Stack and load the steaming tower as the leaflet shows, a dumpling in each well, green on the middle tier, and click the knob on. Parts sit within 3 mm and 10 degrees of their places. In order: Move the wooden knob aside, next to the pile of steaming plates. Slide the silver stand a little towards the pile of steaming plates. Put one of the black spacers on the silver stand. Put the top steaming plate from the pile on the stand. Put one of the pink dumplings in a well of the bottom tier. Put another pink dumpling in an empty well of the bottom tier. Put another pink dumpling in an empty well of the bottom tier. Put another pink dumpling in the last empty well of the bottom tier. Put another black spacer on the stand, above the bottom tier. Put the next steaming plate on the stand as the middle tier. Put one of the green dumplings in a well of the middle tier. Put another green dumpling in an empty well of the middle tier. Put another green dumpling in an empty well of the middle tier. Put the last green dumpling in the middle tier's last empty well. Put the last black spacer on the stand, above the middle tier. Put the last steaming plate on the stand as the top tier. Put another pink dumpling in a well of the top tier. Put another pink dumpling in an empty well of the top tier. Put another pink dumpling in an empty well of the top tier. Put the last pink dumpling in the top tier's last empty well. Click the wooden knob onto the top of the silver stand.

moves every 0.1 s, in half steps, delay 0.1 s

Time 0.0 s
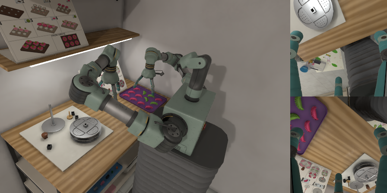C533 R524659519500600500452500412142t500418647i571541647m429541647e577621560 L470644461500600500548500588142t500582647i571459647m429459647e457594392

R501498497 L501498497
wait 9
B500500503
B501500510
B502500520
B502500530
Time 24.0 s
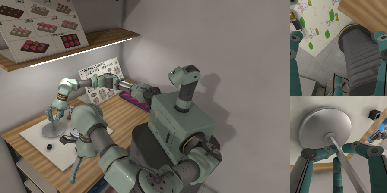C533 R384705462473587458452450428018t500488646i518507639m482507639e464655519 L470655356500600500456500590142t500582647i571459647m429459647e518605305

Rt500502501i508506505m492506505
Rt500503501
Rt500503501
R504498498
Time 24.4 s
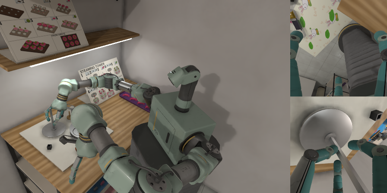C533 R384706462473587459452450428031t500490647i527514644m472513643e464655519 L470655356500600500456500590142t500582647i571459647m429459647e518605305

hold
Rt500501498
Rt500500497
Rt500499497
hold
Rt500499499
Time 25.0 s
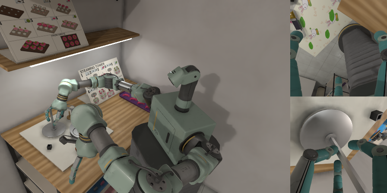C533 R384706462473587459452450428032t500490645i527514644m472513644e464655519 L470655356500600500456500590142t500582647i571459647m429459647e518605305

R504492500t500500501
R509478509t500501503
R516460521502496504500t500501502
R526452543509484511500i500501501
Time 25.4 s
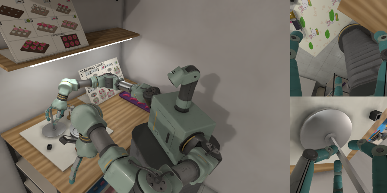C533 R385705463473587459452450428032t500490647i527514644m472513644e464655520 L470655356500600500456500590142t500582647i571459647m429459647e518605305

R536452561517468519500i499501502m501501502
R542464573526448528500
R542476575533436534500m501501502
R541488572536428536500i499500501
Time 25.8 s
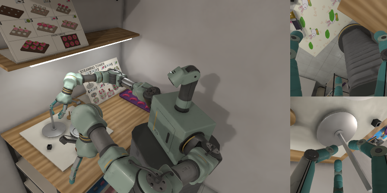C533 R391698474470588463478456413032t500490647i527515646m473515646e472648529 L470655356500600500456500590142t500582647i571459647m429459647e518605305

R539494568538424536500
R539500568540422535500
R537504569541422534500
R539510568542422531500
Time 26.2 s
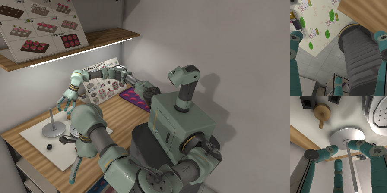C533 R396698484468589468520473406031t500490647i526515646m473515646e478645534 L470655356500600500456500590142t500582647i571459647m429459647e518605305

R539516568542422531500
R538520566541424528500
R537524564540426526500
R534530561536434521500
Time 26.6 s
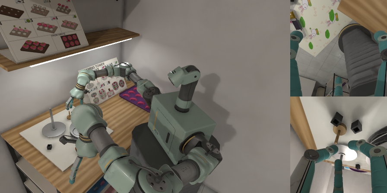C533 R402701496465590475561502421031t500490647i526515647m473515646e486640540 L470655356500600500456500590142t500582647i571459647m429459647e518605305

R530534557530444517500
R518538540521460513500
R508538523512476508500
R501526508506488504500
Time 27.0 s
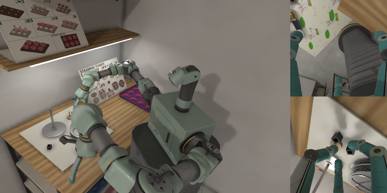C533 R406707504463591479581519444031t500490647i526515647m473515646e492637543 L470655356500600500456500590142t500582647i571459647m429459647e518605305

hold
hold
hold
hold
Rt500491498i493496502
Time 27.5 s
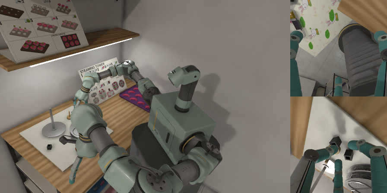C533 R406710505463591479582521447031t500490647i526515647m473515646e491637542 L470655356500600500456500590142t500582647i571459647m429459647e518605305

hold
Rt500489499i493496501
Rt500486502i491495500
Rt500489502i491495499
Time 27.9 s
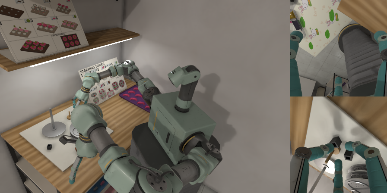C533 R406710505463591479582521447033t500479645i519511648m473515646e491637542 L470655356500600500456500590142t500582647i571459647m429459647e518605305

Rt500493501i490495498
hold
hold
hold
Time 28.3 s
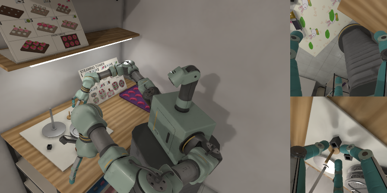C533 R406710505463591479582521447032t500470647i509505647m473515646e491637542 L470655356500600500456500590142t500582647i571459647m429459647e518605305

R494514496500504500500
R485530491500508500500
R480544489
R482542488
R488530492
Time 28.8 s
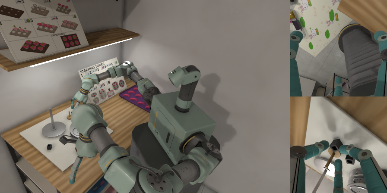C533 R404714504463591480581521445031t500470647i508505647m473515646e489640541 L470655356500600500456500590142t500582647i571459647m429459647e518605305

hold
hold
hold
Rt500506501m504499501
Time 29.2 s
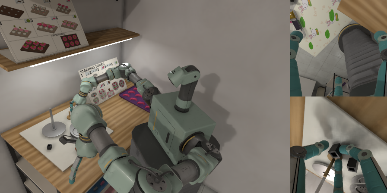C533 R402718503463591480580521444031t500470647i508505647m473515646e486642540 L470655356500600500456500590142t500582647i571459647m429459647e518605305

hold
Rt500507500m504498501
Rt500507499m503498501
Rm503498501
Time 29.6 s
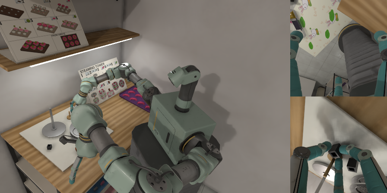C533 R402718503463591480580521444025t500476648i508505647m477514647e486642540 L470655356500600500456500590142t500582647i571459647m429459647e518605305

Rm503498501
Rm503498501
Rm503498501
Rm504498501
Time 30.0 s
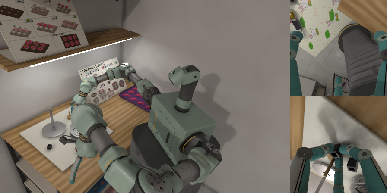C533 R402718503463591480580521444019t500481647i508505647m480512648e486642540 L470655356500600500456500590142t500582647i571459647m429459647e518605305

Rm504498500
Rm504498500
Rm505497499
Rt500501499
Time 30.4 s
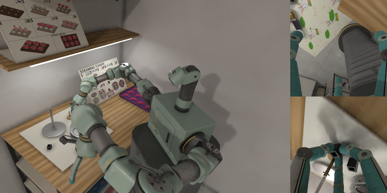C533 R402718503463591480580521444017t500481647i508505647m483510649e486642540 L470655356500600500456500590142t500582647i571459647m429459647e518605305

hold
R504486498t500502498
R504468498500502500500t500503499
R506438493501508502500t500504499
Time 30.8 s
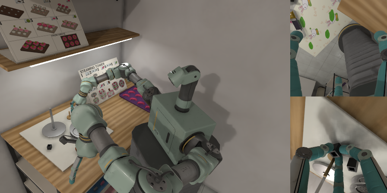C533 R402718503463591480580521444016t500480646i508505647m485510650e486642540 L470655356500600500456500590142t500582647i571459647m429459647e518605305

R511408486500516500500
R511386466500532500500
R504372446500548500500
R490374423500564500500
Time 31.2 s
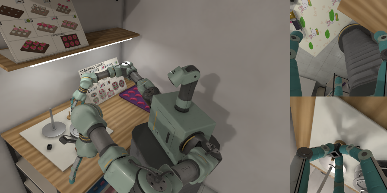C533 R403706501461591483576521438016t500481646i509506647m485510650e489639541 L470655356500600500456500590142t500582647i571459647m429459647e518605305

R474380408500572500500e410530440 Le496502502
R462390396500578500500
R455394389501578502500
R452402383501578502500e363488364
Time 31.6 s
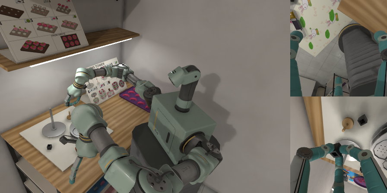C533 R399686489458591499548521415016t500482646i508506647m485510650e478643534 L470655356500600500456500590142t500582647i571459647m429459647e518605305

R454410383500576500500e376456356 Le496504502
R457426388502568499500e397434358
R461448399503558501500e420434369
R469476420503544501500e444448394
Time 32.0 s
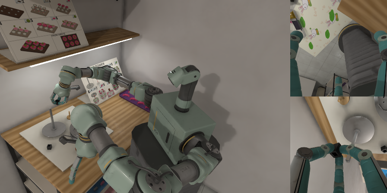C533 R391672471462591516508520402016t500482646i508506647m485510650e457638513 L470655356500600500456500590142t500582647i571459647m429459647e518606305

R478502446501528502500e466470428
R489514470501516502500e480484456
Re490498478
hold
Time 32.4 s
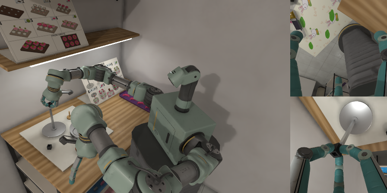C533 R386671460466591524488522403016t500482646i508506647m485510650e450631500 L470655356500600500456500590142t500582647i571459647m429459647e518606305

hold
hold
hold
L504498498
R502498499494502501500
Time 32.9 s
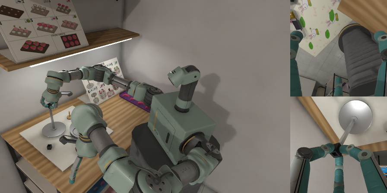C533 R386672460465590525487522403016t500482646i508506647m485510650e450631499 L470655356500600500456500590142t500582647i571459647m429459647e518606305

R503498501486506502500e505502511
R503500501482506504500
R503504501e505498511
R503508501e502498504
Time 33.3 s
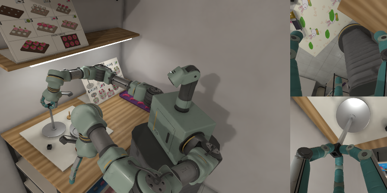C533 R385672460465592519484515402016t500482646i508506647m485510650e451632501 L470655356500600500456500590142t500582647i571459647m429459647e518606305

R504510500e500500500
R504510498e498498496
R504510498e498502496
R504508498e498502496
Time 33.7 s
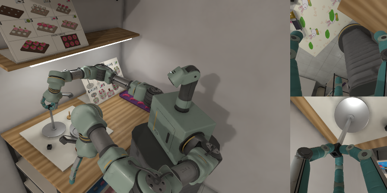C533 R385675460464592518484513402016t500482646i508506647m485510650e451631502 L470655356500600500456500590142t500582647i571459647m429459647e518606305

Re498504496
hold
hold
hold
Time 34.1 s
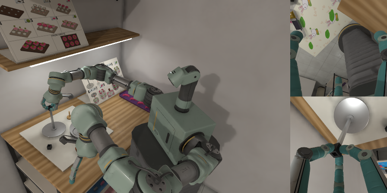C533 R385676460464592518484513402016t500482646i508506647m485510650e452631503 L470655356500600500456500590142t500582647i571459647m429459647e518606305

R502514499
R502534499
R504560500
R504576498
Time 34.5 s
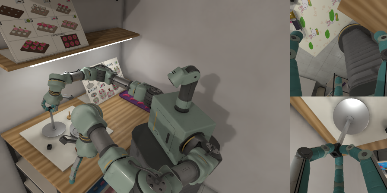C533 R385679460465592518484513402016t500481646i508506647m485510650e451633503 L470655356500600500456500590142t500582647i571459647m429459647e518606305

R504588500
R503592501
R503594501
R504594498
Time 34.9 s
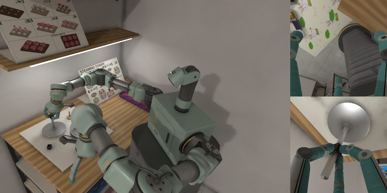C533 R385694460465592518484513402016t500481646i508506647m485510650e451640503 L470655356500600500456500590142t500582647i571459647m429459647e518606305

R504588498
R504580498
R504562498
R504544498
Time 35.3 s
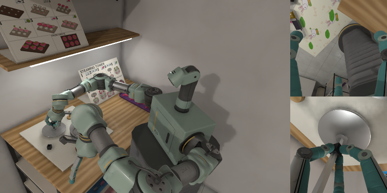C533 R385709460465592518484513402016t500481646i508506647m485510650e452648503 L470655356500600500456500590142t500582647i571459647m429459647e518606305

R504524498
hold
hold
hold
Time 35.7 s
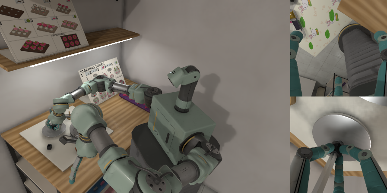C533 R385714460465592518484513402016t500481646i508506647m485510650e452651503 L470655356500600500456500590142t500582647i571459647m429459647e518606305

Rt500495499i500499500m496502500
hold
Rt500495499
Rt500493500m496502499
Rt500493501m496501499
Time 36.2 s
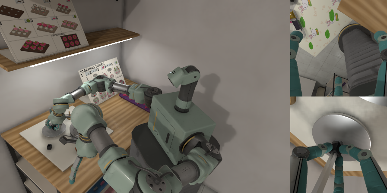C533 R385714460465592518484513402022t500476645i509505647m481512650e452651503 L470655356500600500456500590142t500582647i571459647m429459647e518606305

Rm496501499
Rm496502499
Rm496502499
Rm496502499
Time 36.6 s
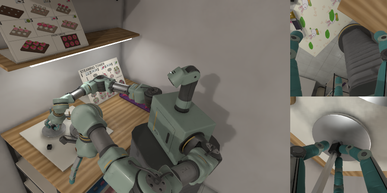C533 R385714460465592518484513402028t500470646i509505647m477513648e452651503 L470655356500600500456500590142t500582647i571459647m429459647e518606305

Rm498501499
hold
hold
R510478498
R519460494502498499500
